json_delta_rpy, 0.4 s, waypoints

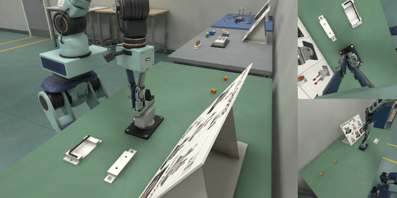R 534 -151 122, 0 0 -100, -100 7 0, 9. Base. Camera 919 -599 455, -53 70 -48, 80 60 0

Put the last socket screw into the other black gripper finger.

{"arm": {"position": {"x": -1.7, "y": 1.4, "z": 0.1}, "rotation": {"roll": -0.2, "pitch": 0.2, "yaw": -16.5}, "grip": 0.10}, "base": {"forward": 0.1, "left": 0.1, "turn_left": 0.0}}
